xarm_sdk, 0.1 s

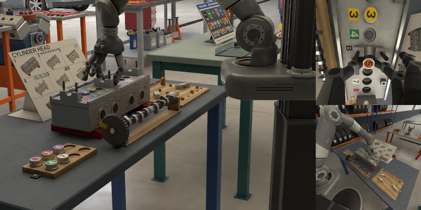R 584 -237 159, 6 -2 -100, 90 -43 6, 27, tips 0 -26 175, 30 94 176, 0 25 177, -30 103 173. Base. Camera 327 1646 614, 3 -96 -29, -100 -3 -1
arm.set_servo_cartesian([583.9, -237.3, 159.4, 176.6, -0.5, 64.6])
arm.set_gripper_position(152)
arm.move_thumb(0.0, -25.9, 174.8)
arm.move_index(30.3, 94.0, 176.0)
arm.move_middle(0.0, 24.6, 177.3)
arm.move_ring(-30.3, 103.1, 173.3)
base.move(0.0, 0.0, 0.0)

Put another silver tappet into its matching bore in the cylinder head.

arm.set_servo_cartesian([583.9, -237.5, 159.5, 176.5, -0.5, 64.6])
arm.set_gripper_position(70)
arm.move_thumb(0.0, 0.1, 163.8)
arm.move_index(30.3, 94.1, 175.9)
arm.move_middle(0.0, -14.4, 157.3)
arm.move_ring(-30.3, 107.1, 171.1)
